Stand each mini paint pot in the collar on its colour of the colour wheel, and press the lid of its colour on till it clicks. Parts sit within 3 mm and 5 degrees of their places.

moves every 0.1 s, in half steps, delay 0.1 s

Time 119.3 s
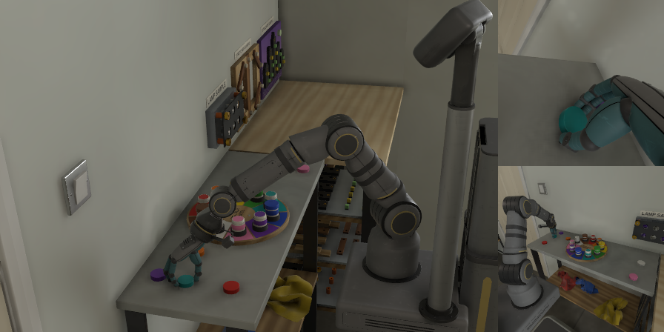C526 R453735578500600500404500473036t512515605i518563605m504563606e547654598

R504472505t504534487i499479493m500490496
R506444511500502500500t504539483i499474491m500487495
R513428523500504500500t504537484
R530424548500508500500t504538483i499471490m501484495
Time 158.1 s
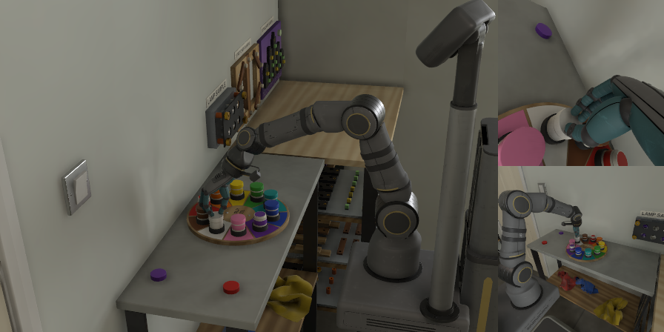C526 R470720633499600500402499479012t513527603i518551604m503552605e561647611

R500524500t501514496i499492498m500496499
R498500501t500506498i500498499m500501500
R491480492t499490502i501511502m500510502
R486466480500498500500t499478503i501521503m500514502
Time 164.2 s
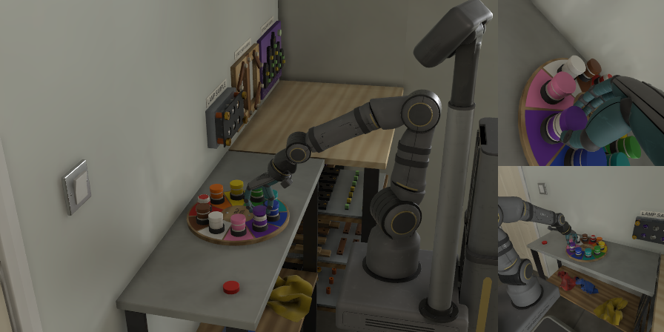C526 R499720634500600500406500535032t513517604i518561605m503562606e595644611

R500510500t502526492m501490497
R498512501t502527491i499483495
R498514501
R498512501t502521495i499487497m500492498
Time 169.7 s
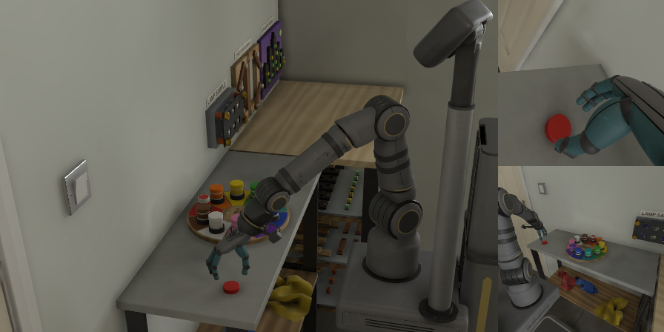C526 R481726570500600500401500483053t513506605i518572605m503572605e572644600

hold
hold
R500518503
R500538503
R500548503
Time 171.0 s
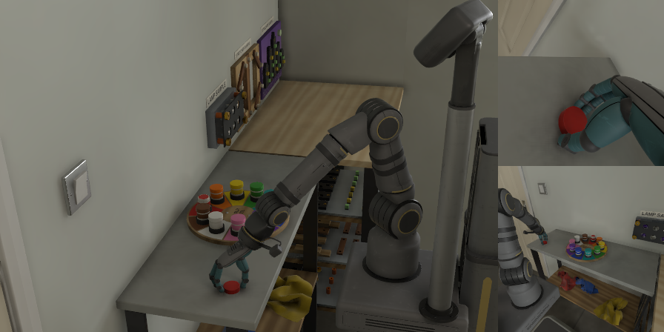C526 R481735570500600500401500483037t513513605i518562605m503562605e568644598

R498468504t504538486i499478492m500490496
R498440510t504537486i499476492m500487496
R495422522500502500500t502529490i499479493
R488420554500508500500t502527491i499480494m501488497
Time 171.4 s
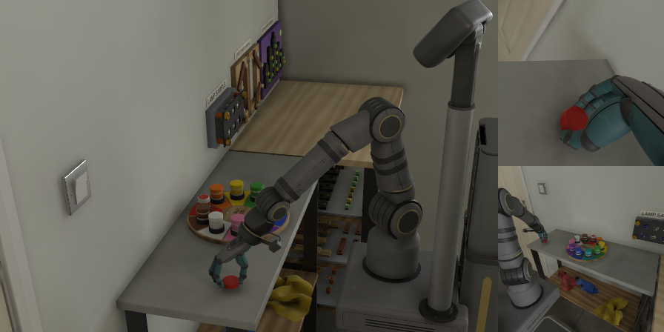C526 R481730571500600500401500483031t513518604i518561605m503562605e570644600

R480430586500512500500t502526492i500481495m501489497
R473454615500516500500t502524493i500483496m501491498
R471476628500516500500t501522494i500484496
R469492635500518500500i499485496
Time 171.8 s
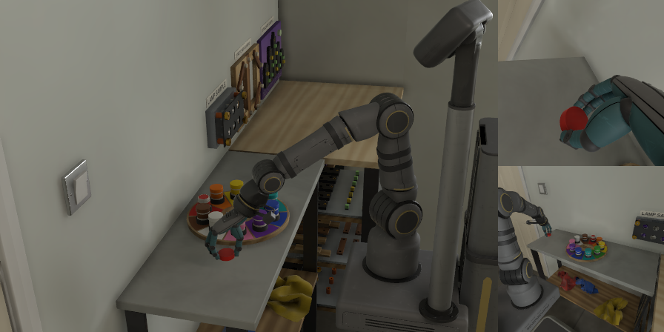C526 R478718583500600500401500489032t513517604i518561605m503562605e576643603

R467498636500518500500t501523493i499484495
R468500638500518500500t502524493i499483495
R468500638500518500500
R468500638500518500500
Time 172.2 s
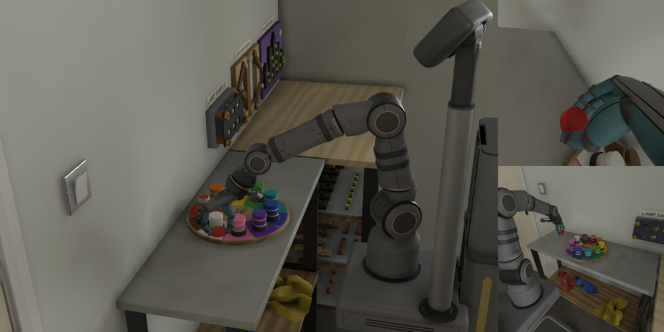C526 R472717607500600500400500500032t512517604i518560605m503562605e572643604

R467500636500518500500
R469500635500518500500e444518510
R470500636501518502500
R470500631503518500500
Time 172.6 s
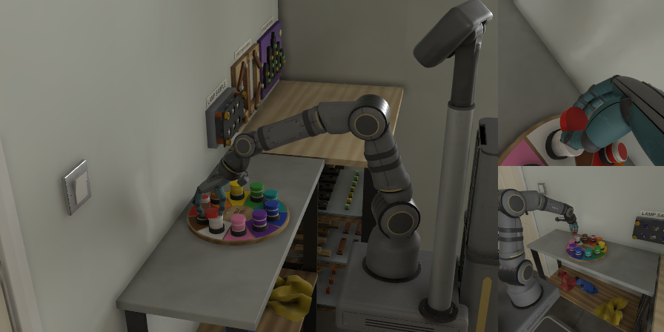C526 R467717631500600499401501511032t512517604i519560605m503562605e563646607

R471502628503518500500
R474506610500516500500
R479508590501512502500
R487514560501508502500
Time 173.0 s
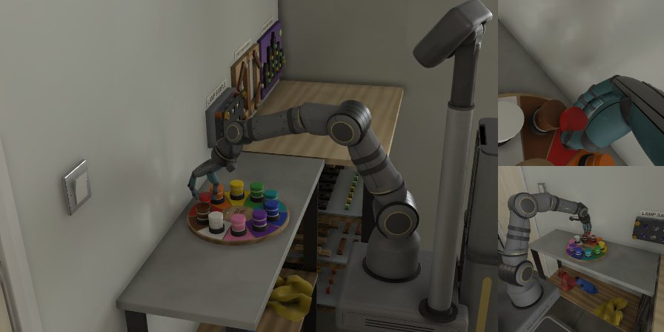C526 R462717653501600500402501521032t512517604i519560605m503562605e552651611

R494516534t502521495i499486497m500492498
R499512514t502516497i499489498m500493498
R499506506
hold
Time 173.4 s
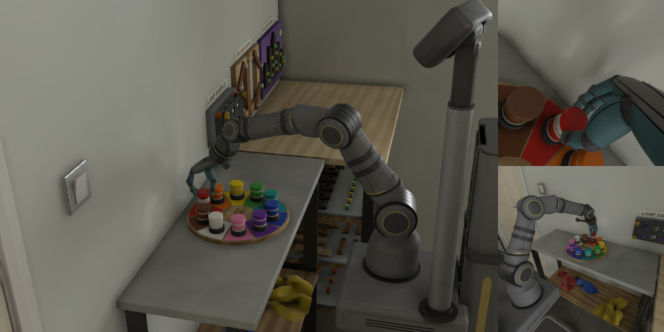C526 R460720661500600500403500525032t512516604i518560605m503562605e548654614

Rt502517496
hold
Rt502520495i499488497
R499500498t502521495i499487496m501493498
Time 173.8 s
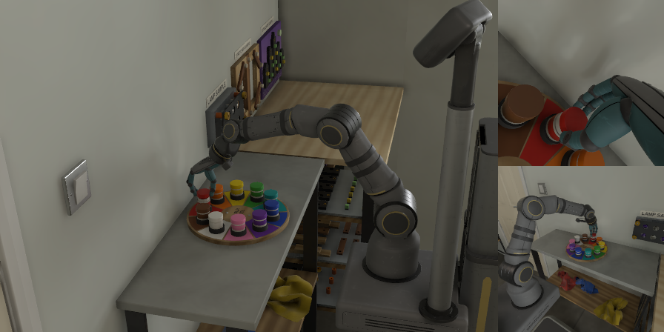C526 R460720661500600500403500525032t513516604i518560605m503561605e548654614

R497500497497500500500t502522494i499486496
R497502497m501492498
R500504500t502523494
R500506500i499485496
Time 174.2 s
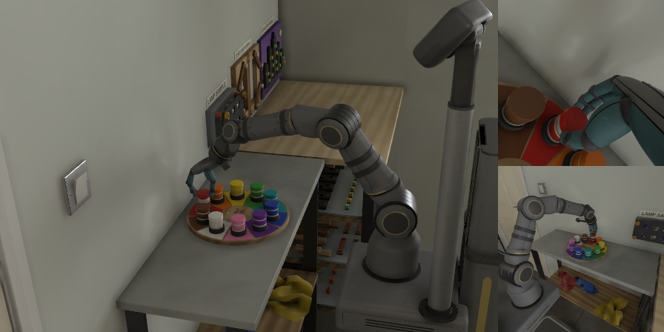C526 R460720661500600499403500525032t513516604i518560605m504561605e548654614

R501510502
R500512500
R498512501t501517496i499489497m500494498
Rt500506499i500496499m500498499
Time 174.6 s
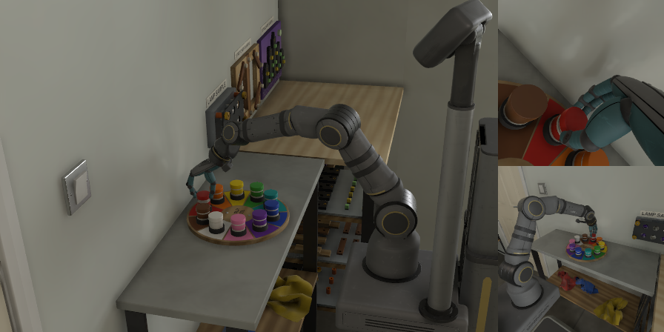C526 R460722661500600499403500525032t513516604i518560605m504561605e548654615

Rt500499500i500501500m500501500
Rt500499500i500501500
R501498502t500499500i500502500m500502500
Rt500498500i500502500m500503500
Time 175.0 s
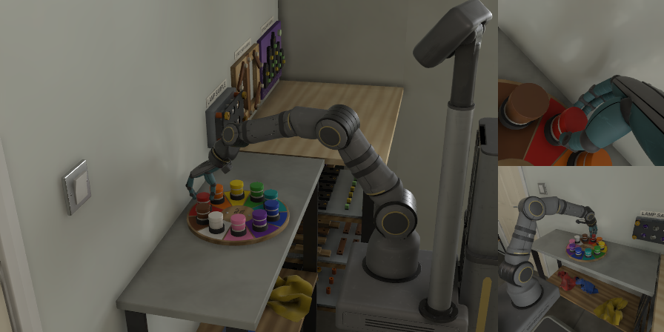C526 R459723661500600499403500525036t513514605i518562605m504562605e547654615

Rt500495500i500506500m500506500
R500500500t500494500i500507500m500506500
R500500500t500496500
Rt500499500
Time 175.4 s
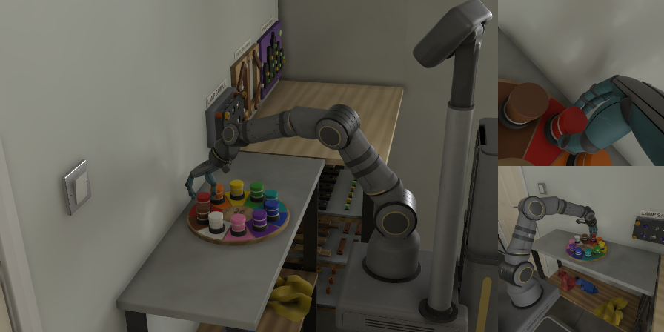C526 R460723661500600499403500525045t513510605i518567605m504567605e547654615

hold
R500500500
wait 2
R500482500
R500468500t500503500i500497500m500497500
R501470502t500509500i500492500m500492500
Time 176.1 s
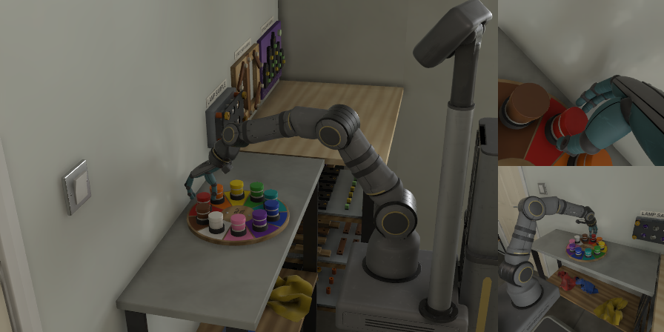C526 R460722661500600499403500525048t513509605i518570605m504569605e548654615

R503486503t500512500i500488500m500488500
R503500503t500512500i500488500m500488500
Rt500511500i500489500m500490500
R500504500t500504499i500497499m500498499
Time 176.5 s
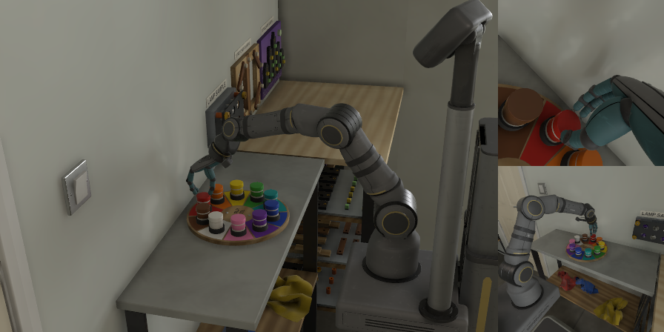C526 R460719661500600499403500525027t513519605i518559605m504559605e548653614

R500504500t501517495i499488497m500494498
R500506500t500502500i500498500m500498500
R501508502t501508498i500494499m500497500
R501516502t502518492i500488495m500493497
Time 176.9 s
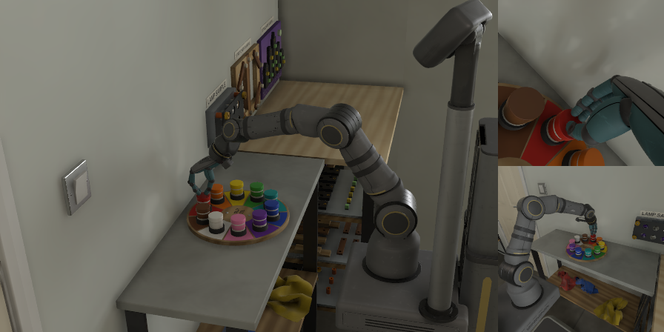C526 R460720661500600499403500525007t513531602i517549604m504552604e548654614

R501524502t499500500i500499500m500499500
R500532500502500499500t500501500i500499500m500499500
R501536502t499489504i500508503m500505503
R501538502500500497500t499488504i500510504m500505504
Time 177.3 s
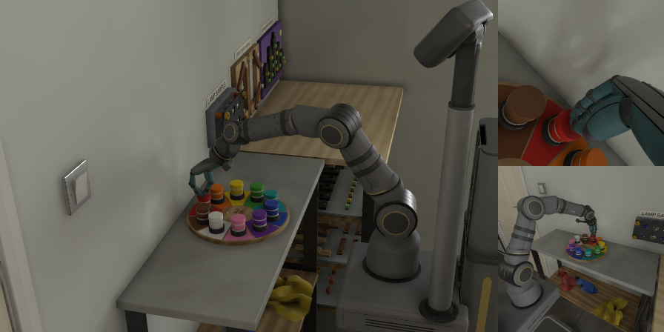C526 R460721661499600500403499525000t513536601i518545602m504548603e548654615

Rt499486505i500511504m500506504
Rt499484505i500513504m499507504
Rt499482505i500515504m499508504
Rt499480504i500516504m499509504
R501534502t499475504i501519504m500512504
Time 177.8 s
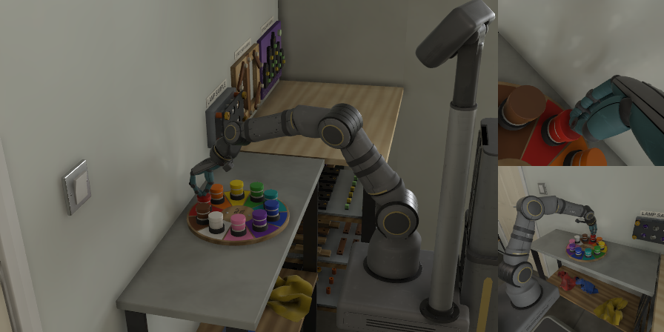C526 R460721661498600500403498525000t513537601i517545603m503548603e548654615

R501512502t499470504i501523504m500516505
R501486502t500471504i501523504
R503466500t500467501i500527501m500520503
R506446498t500482499i500517498m500522500
